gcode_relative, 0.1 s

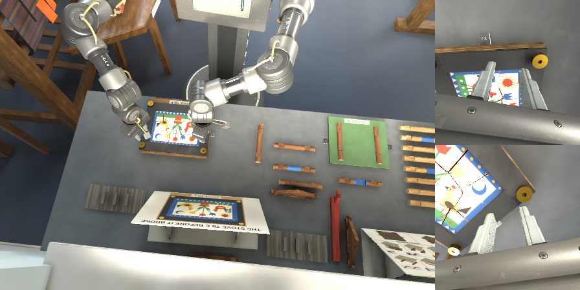R 586 -234 91, 0 0 -100, 92 -40 0, 36. L 544 16 90, 0 0 -100, 98 -18 0, 36. Base. Camera 976 147 1179, -35 -6 -94, -20 98 1

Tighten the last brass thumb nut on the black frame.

T1 G91 G1 X6.3 Y0.5 Z1.2 A0.2 B-0.3 C9.2 S36.0
T2 G91 G1 X5.4 Y0.6 Z0.2 A0.0 B0.1 C9.9 S35.9
